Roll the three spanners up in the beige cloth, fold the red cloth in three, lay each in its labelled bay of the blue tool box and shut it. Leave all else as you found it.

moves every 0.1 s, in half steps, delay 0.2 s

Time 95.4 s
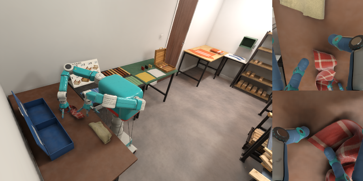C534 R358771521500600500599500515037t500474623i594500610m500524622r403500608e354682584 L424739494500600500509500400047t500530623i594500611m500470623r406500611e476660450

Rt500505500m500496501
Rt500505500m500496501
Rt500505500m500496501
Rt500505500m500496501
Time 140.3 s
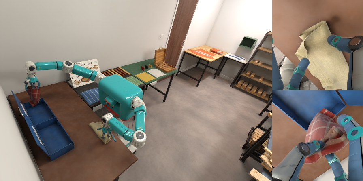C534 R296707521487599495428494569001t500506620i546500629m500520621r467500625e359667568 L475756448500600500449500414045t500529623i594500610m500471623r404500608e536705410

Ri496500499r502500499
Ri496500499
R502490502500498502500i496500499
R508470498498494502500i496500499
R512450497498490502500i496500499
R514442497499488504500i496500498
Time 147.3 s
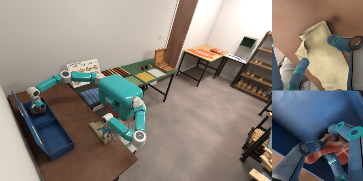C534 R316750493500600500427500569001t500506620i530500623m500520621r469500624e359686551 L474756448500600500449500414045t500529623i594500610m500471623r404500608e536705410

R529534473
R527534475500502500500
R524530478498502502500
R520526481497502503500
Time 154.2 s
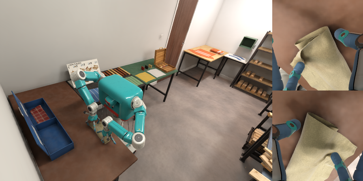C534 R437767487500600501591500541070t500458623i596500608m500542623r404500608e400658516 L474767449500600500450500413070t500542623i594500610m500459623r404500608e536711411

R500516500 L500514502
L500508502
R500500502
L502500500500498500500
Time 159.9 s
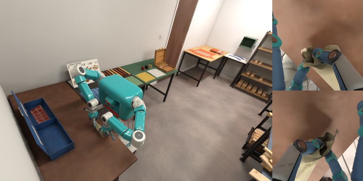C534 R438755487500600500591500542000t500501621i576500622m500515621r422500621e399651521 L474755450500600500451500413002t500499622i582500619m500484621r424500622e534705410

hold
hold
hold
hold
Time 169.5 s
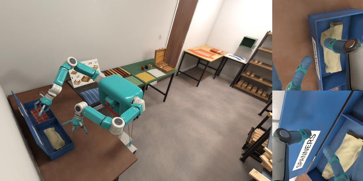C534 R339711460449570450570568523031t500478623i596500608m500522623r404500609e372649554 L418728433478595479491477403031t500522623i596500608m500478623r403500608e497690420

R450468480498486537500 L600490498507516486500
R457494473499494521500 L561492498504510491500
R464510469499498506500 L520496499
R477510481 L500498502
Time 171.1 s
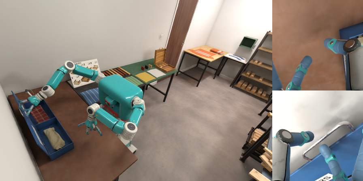C534 R318703448436543436530590530014t500484620i594500611m500512619r406500611e368658550 L444726432488598488474485405031t500522623i596500608m500478623r404500608e516689413

Rt500497502i503500497m500507503r497500497
Ri503500497m500509504r497500497
Rm500510503
Ri503500497m500503501r497500497
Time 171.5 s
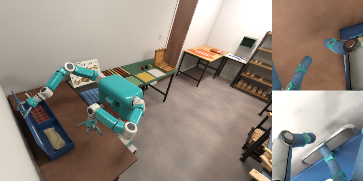C534 R316704446436543436530590530013t500486621i593500611m500513621r407500611e369659547 L444726432488598488474485405031t500522623i596500608m500478623r404500608e516689413

Ri502500498r498500498
Rt500505500i503500497m500494500
hold
R499498504t500505500i503500497m500494500r497500497
Rt500505500m500494499
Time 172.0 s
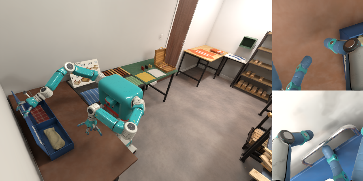C534 R316704446436543436530590530023t500483623i593500611m500519624r407500611e369659547 L444726432488598488474485405031t500522623i596500608m500478623r404500608e516689413

R499496504t500505500m500494499
Rt500505500m500494500
R498496502t500505500m500495500
R499496504t500505500m500500499
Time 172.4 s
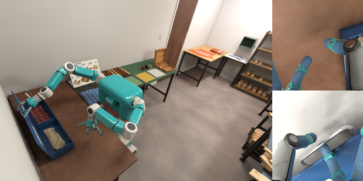C534 R316704446436543436530590530007t500490623i593500612m500511623r407500611e368659547 L444726432488598488474485405031t500522623i596500608m500478623r404500608e516689413

Rt500502499m500496498
R501496504t500503497i503500498m500491495r498500498
Rt500507495i501500500m500484492r500500499
Rt500510493i497500502m500479487r503500502
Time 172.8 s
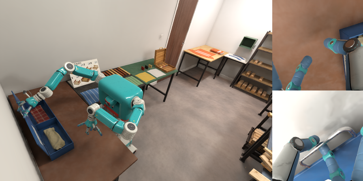C534 R316704447436543436530590530001t500495623i593500612m500510623r407500611e368660547 L444726432488598488474485405031t500522623i596500608m500478623r404500608e516689413

Ri494500505r504500503
Rt500507495i494500504r503500502
R500494502i497500502r502500501
Ri498500502
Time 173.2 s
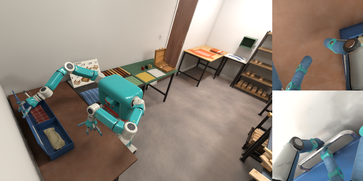C534 R315704447436543436530590530000t500499620i589500614m500505622r413500616e368660548 L444726432488598488474485405031t500522623i596500608m500478623r404500608e516689413

Ri495500503r499500499
R516494515i497500502
R537490537i499500500r497500498
R553488552t500502499i501500500m500490494r499500500
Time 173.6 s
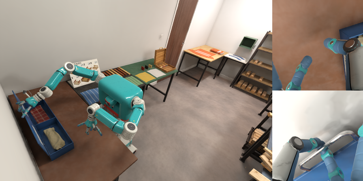C534 R315704447436543436530590530000t500498620i585500617m500506622r418500620e368660548 L444726432488598488474485405031t500522623i596500608m500478623r404500608e516689413

R556492555t500499501i503500498m500495497r497500498e495474552
R556500555t500504498i505500497m500487492r495500497e498478548
R556508555t500508495m500482488r496500498e496486546
R553512554i501500499r499500499e493494543
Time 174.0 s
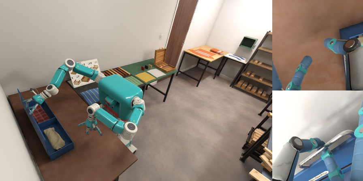C534 R326703458436542436530591530000t500498620i582500619m500506623r418500619e367654560 L444726432488598488474485405031t500522623i596500608m500478623r404500608e516689413

R553518552e494498536
R552524550502500498500e495500532
R550528548505500495500i497500502e497500525
R547532547508500492500t500502499i494500503m500489494r499500499e499498521
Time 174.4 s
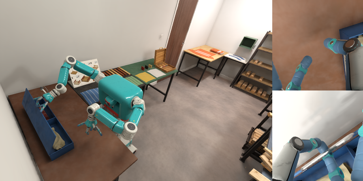C534 R336707468436542436530591530000t500499620i584500618m500507623r418500619e365653567 L444726432488598488474485405031t500522623i596500608m500478623r404500608e516689413

R547536545511500487500t500496502i496500502m500496498r496500498
R545540543515500484500i501500499r493500496
R544544541515500486500t500497501i503500498m500493496r491500494
R539550538515500486500t500504498i504500497m500485492r492500495e498502498
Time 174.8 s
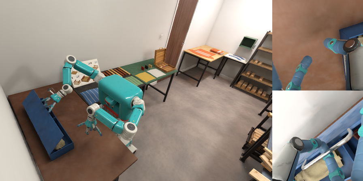C534 R346716477438550439535587535000t500498620i579500620m500510624r421500621e365654572 L444726432488598488474485405031t500522623i596500608m500478623r404500608e516689413

R534556533515500484500t500509494i501500499m500478486r496500497e496506493
R529558528515500484500t500510494i497500501m500477485r501500500e495512489
R526560525515500484500i495500503m500480487e486530493
R523552521513500487500m500482488r501500501e484536493
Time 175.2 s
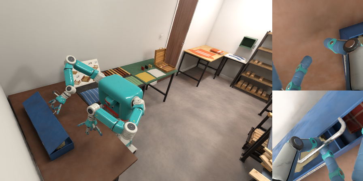C534 R354728485444562445544578544000t500498620i583500618m500508624r412500615e364655572 L444726432488598488474485405031t500522623i596500608m500478623r404500608e516689413

R519538518508500492500i496500502m500484489e490522494
R515530513507500494500t500510494m500485490
R513526511506500492500t500510493i498500501m500486490r499500499
R511526512506500492500
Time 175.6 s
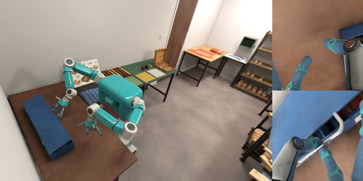C534 R357741488450571451551570550000t500498621i578500621m500504622r416500618e361661570 L444726432488598488474485405031t500522623i596500608m500478623r404500608e516689413

R511526512507498494500
R510520510505498495500
Rt500510493i499500500m500488492
hold
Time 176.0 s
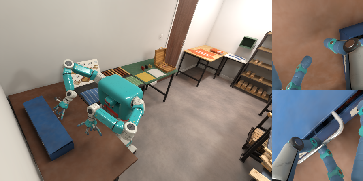C534 R358748489453575454553566553000t500498621i576500622m500503622r418500620e360664567 L444726432488598488474485405031t500522623i596500608m500478623r404500608e516689413

hold
Rt500506497m500494497r498500499
R508496508t500500499i501500500m500500499r499500500
Rt500499500m500501500
Rt500498499m500502499
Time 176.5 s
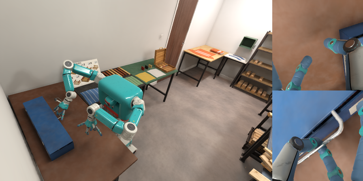C534 R358749489454576455554564554000t500497621i575500622m500503622r419500620e360664567 L444726432488598488474485405031t500522623i596500608m500478623r404500608e516689413

Rt500499499m500502499
R502496502t500494499i505500497m500506499r496500497
Rt500488501i512500493m500510498r491500494
Rm500509497r489500492
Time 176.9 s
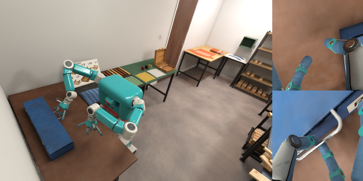C534 R359749490455577455554564554005t500493621i576500622m500512624r418500620e360664567 L444726432488598488474485405031t500522623i596500608m500478623r404500608e516689413

Rt500493501i511500493m500508499
Ri509500494m500503501r495500496
Ri507500495m500500501r494500495
Ri505500496m500498501
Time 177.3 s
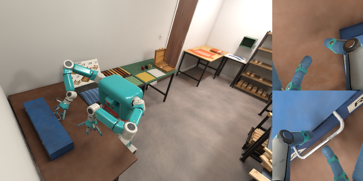C534 R359749490455577455554564554026t500481623i589500614m500521622r409500613e360664567 L444726432488598488474485405031t500522623i596500608m500478623r404500608e516689413

R500500502
Ri502500498
hold
R502498502
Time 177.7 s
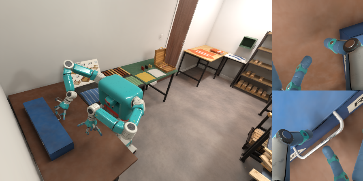C534 R359749490455577455554564554026t500481623i594500610m500520623r404500609e360665567 L444726432488598488474485405031t500522623i596500608m500478623r404500608e516689413

R505494505i503500498
R513482511
R519468518i502500498e507476515
R524458525 L502496502
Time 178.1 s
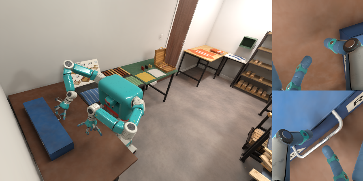C534 R360748491455577455554564554026t500481623i596500609m500520623r404500608e360664568 L444726432488598488474485405031t500522623i596500608m500478623r404500608e516689413

R532450532
R539442538
R537444537
R531456528
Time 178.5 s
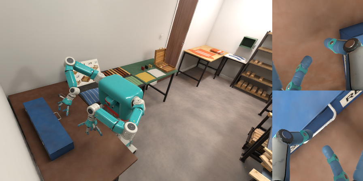C534 R365740497454577455554564554026t500481623i596500608m500520623r404500608e362659573 L444726432488598488474485405031t500522623i596500608m500478623r404500608e516689413

R523468521e513478520
R519470520
R522470517e526456508
R518474516e544434496
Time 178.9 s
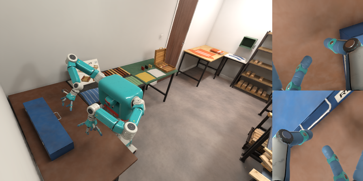C534 R372731503454577455554564554026t500481623i596500608m500520623r404500608e364654580 L444726432488598488474485405031t500522623i596500608m500478623r404500608e516689413

R509484510e532454497
R501494504500502500500
hold
hold
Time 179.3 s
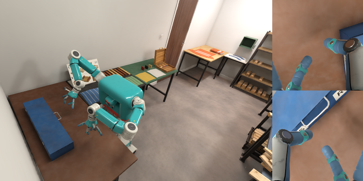C534 R374727505454577455554564554026t500481623i596500608m500520623r404500608e371644581 L444726432488598488474485405031t500522623i596500608m500478623r404500608e516689413

hold
hold
hold
hold
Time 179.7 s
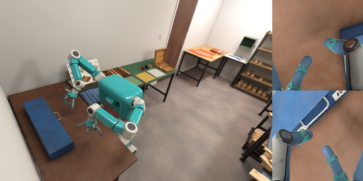C534 R374727505454577455554564554026t500481623i596500608m500520623r404500608e371644581 L444726432488598488474485405031t500522623i596500608m500478623r404500608e516689413

hold
hold
hold
hold
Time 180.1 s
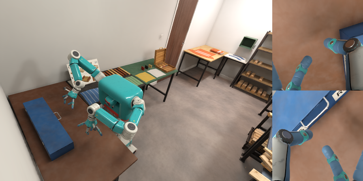C534 R374727505454577455554564554026t500481623i596500608m500520623r404500608e371644581 L444726432488598488474485405031t500522623i596500608m500478623r404500608e516689413

hold
hold
hold
hold
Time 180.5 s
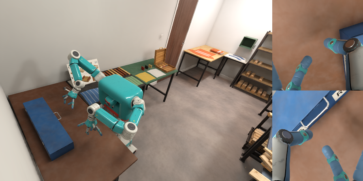C534 R374727505454577455554564554026t500481623i596500608m500520623r404500608e371644581 L444726432488598488474485405031t500522623i596500608m500478623r404500608e516689413

done
